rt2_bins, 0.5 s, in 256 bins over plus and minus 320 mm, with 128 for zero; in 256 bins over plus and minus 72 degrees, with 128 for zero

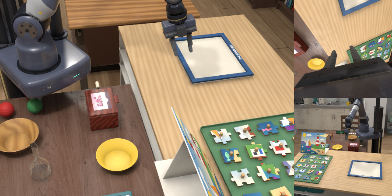R 443 381 242, 22 12 -97, 50 84 21, 44. Base. Camera 1191 -486 1011, -55 51 -66, 66 75 3

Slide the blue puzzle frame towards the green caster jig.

0 91 165 114 123 136 130 152 128 128 128
